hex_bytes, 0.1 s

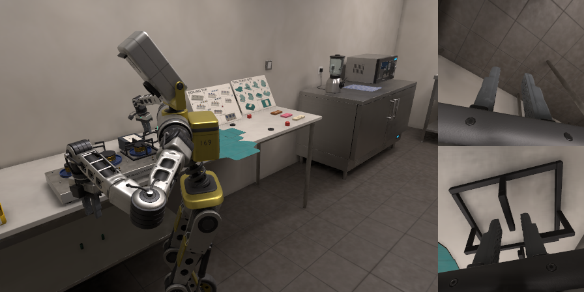R -487 635 1883, 13 98 17, -82 1 58, 27. L -412 539 804, 0 100 0, 88 0 -47, 30. Base. Camera 702, -1 37 93, 100 3 0

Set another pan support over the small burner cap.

8008008007F6808803FFF800800800800800800BA3800800800
